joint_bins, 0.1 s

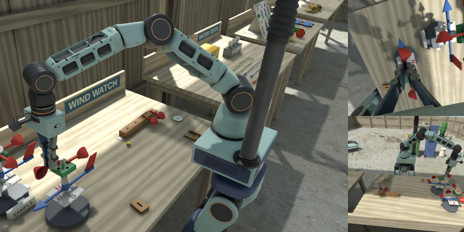R joints -35 51 35 66 -30 72 -20, 414 490 256, 3 -2 -100, 100 -2 3, 7. Torso joints 421. Base. Camera -249 1006 919, 39 -76 -52, -86 -50 9

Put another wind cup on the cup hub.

128 128 128 130 127 126 127 0 128 128 128 128
